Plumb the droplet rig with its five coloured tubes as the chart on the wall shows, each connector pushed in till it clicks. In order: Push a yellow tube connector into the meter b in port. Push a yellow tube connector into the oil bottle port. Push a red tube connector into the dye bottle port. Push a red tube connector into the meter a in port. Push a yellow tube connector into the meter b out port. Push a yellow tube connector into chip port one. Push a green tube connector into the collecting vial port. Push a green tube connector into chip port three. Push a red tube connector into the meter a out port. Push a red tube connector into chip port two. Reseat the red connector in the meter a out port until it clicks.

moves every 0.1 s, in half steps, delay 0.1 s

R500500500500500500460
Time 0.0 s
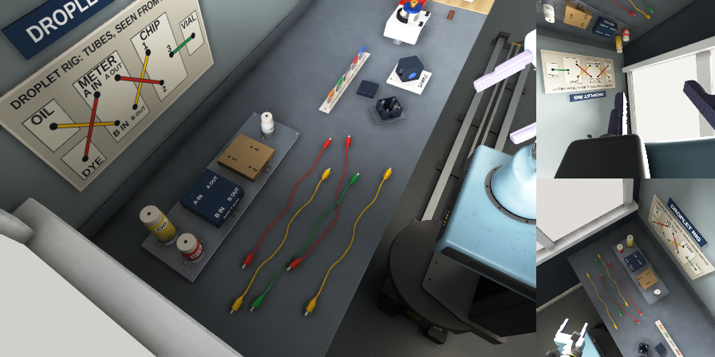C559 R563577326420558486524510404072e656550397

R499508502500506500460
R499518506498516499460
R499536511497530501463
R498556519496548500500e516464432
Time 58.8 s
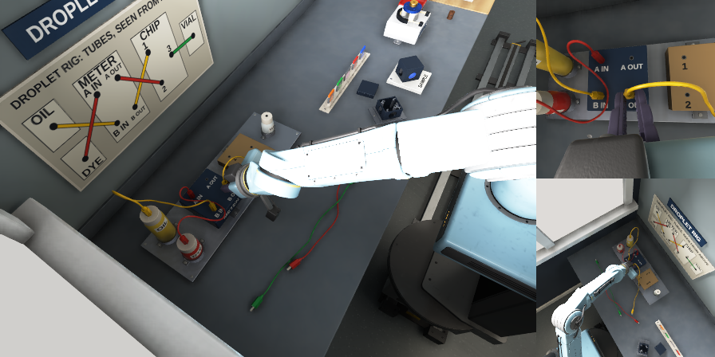C559 R465656338436571529541500591012e566577308

hold
hold
hold
hold
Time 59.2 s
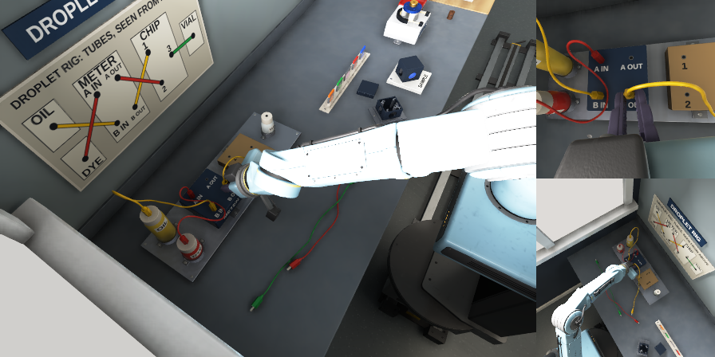C559 R465656338436571529541500591012e566577308

hold
hold
hold
hold
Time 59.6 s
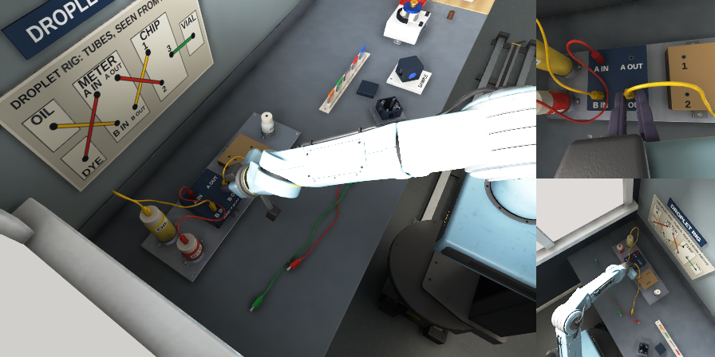C559 R465656338436571529541500591012e566577308

hold
hold
hold
hold
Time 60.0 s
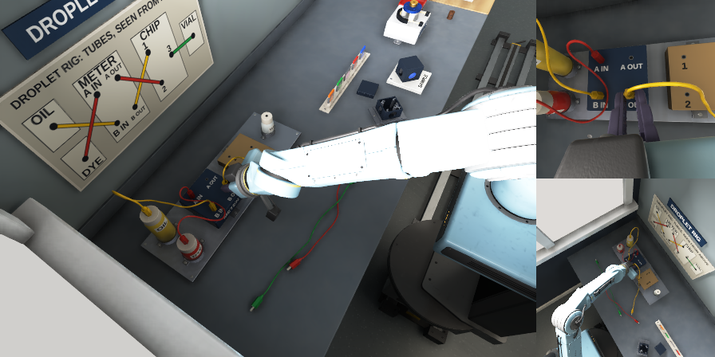C559 R465656338436571529541500591012e566577308

hold
hold
hold
hold
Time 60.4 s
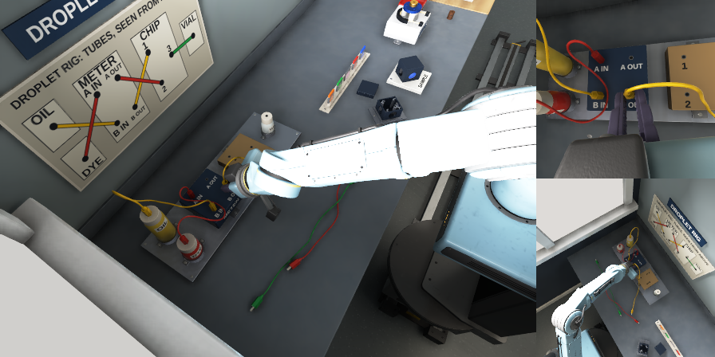C559 R465656338436571529541500591012e566577308

hold
hold
hold
hold
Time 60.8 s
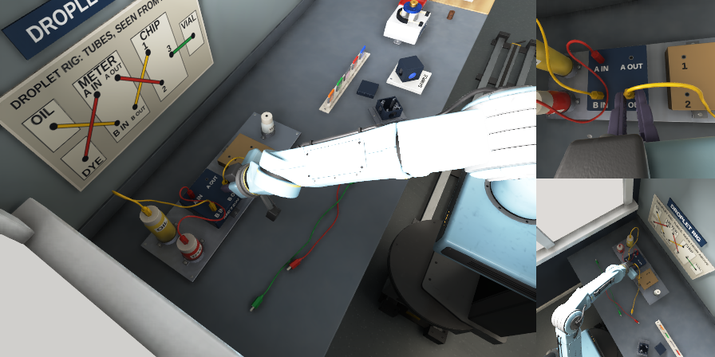C559 R465656338436571529541500591012e566577308

hold
hold
hold
hold
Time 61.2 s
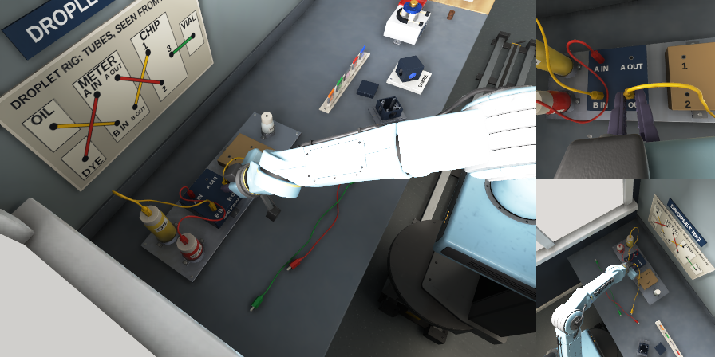C559 R465656338436571529541500591012e566577308

hold
hold
hold
hold
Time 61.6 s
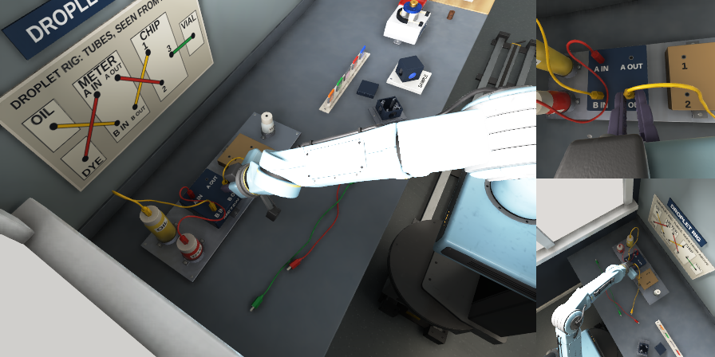C559 R465656338436571529541500591012e566577308

hold
hold
hold
hold
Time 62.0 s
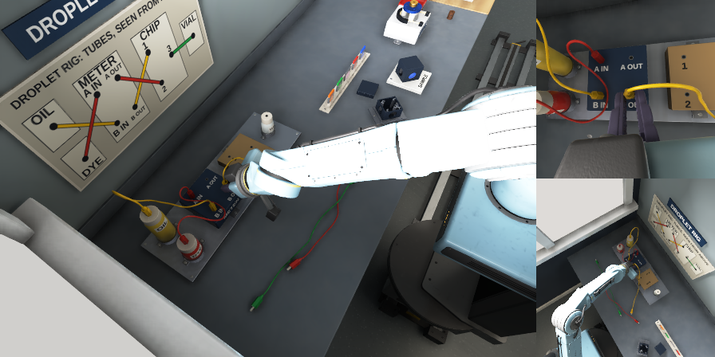C559 R465656338436571529541500591012e566577308

hold
hold
hold
hold
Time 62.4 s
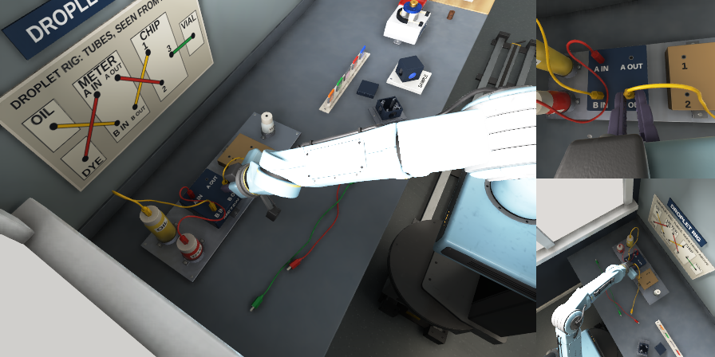C559 R465656338436571529541500591012e566577308

hold
hold
hold
hold
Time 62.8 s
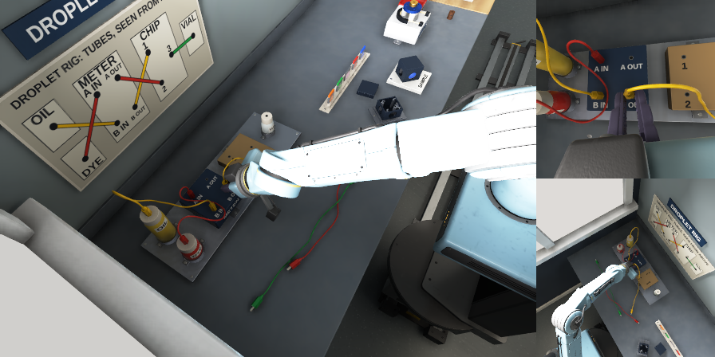C559 R465656338436571529541500591012e566577308

R500506500
R500514500
R499520502
R499520502
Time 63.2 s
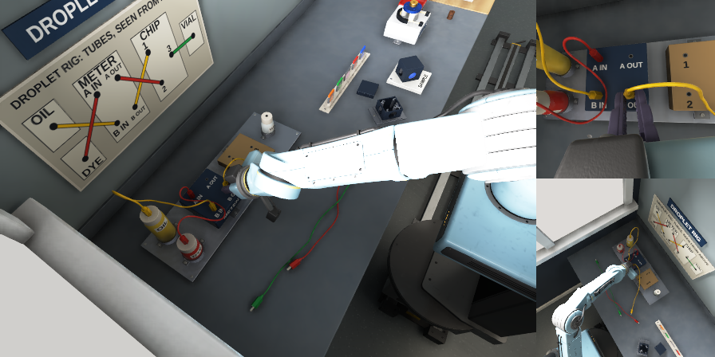C559 R465658338436571529541500591012e566578308

R500516500
R500516500
R500516500
hold
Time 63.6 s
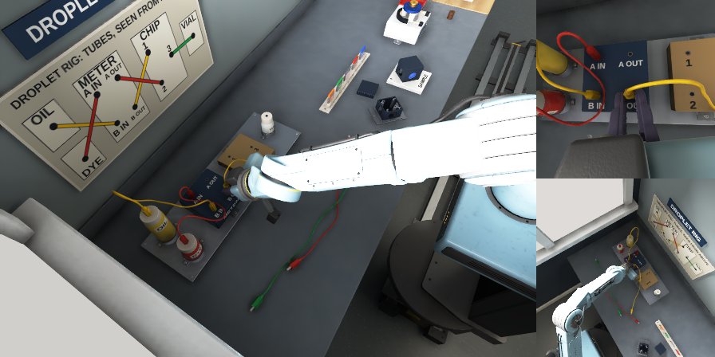C559 R465659338435570529541500591012e565579307

hold
R499524502498500495500
R499534502497500492500
R499540502497500492500
R497546501497500492500
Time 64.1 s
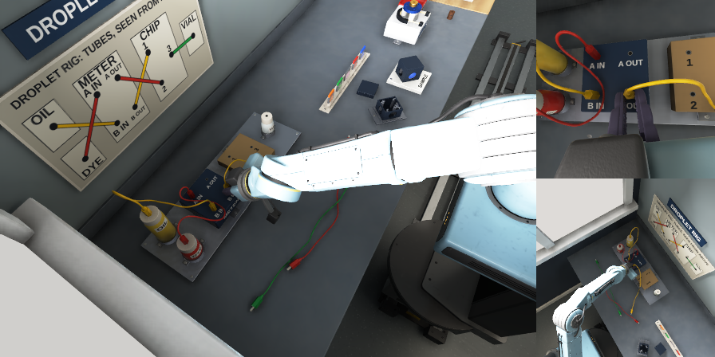C559 R465660338435571528541500591012e564580308

R499548502
R499536502
R500524500498500495500
R500510500
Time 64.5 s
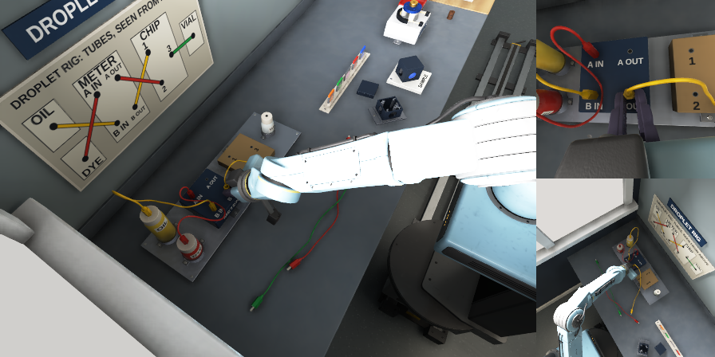C559 R465661338435571528540500592012e564581308

R500502500499500497500
R500496500500500500500
R500494500
hold
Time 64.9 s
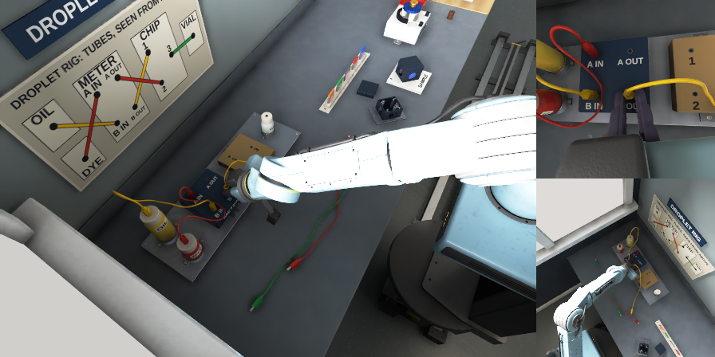C559 R465661338436571528540500591012e564580308

hold
R500494500500500500510
R499496497
hold
R502504496
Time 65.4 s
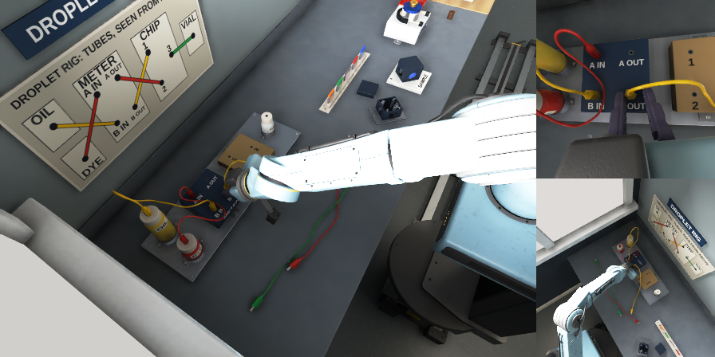C559 R465660338436571528540500592022e564580308

R509498495
R520490496501500498500
R538484498503496488500
R556484502509492476500
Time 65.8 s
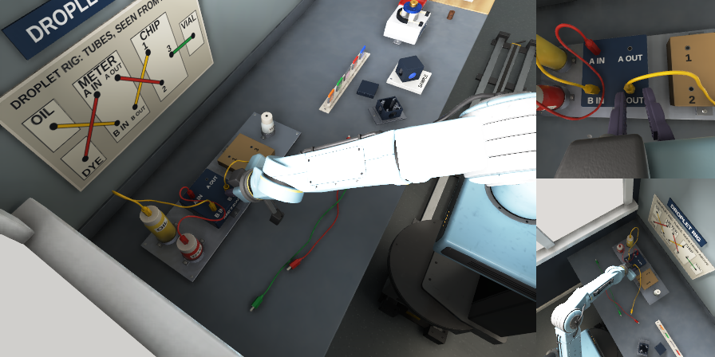C559 R467659337437572529540499592022e566578307

R567490507513488462500
R575498511517484450500
R574504517516484446500
R573508519515482443500
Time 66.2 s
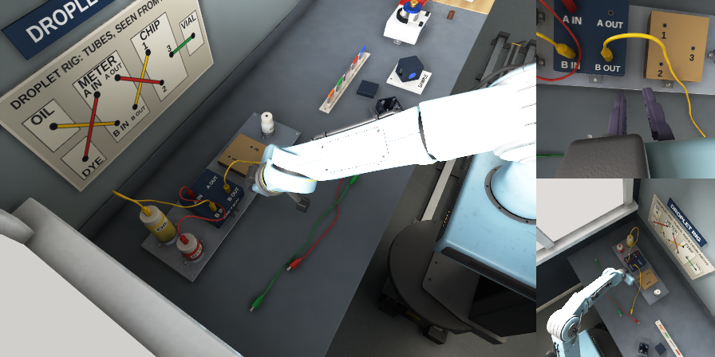C559 R482657339458585531528479594022e571570310

R572510520514482442500
R570510524508484444500
R572510525506486441500
R571510529504486440500
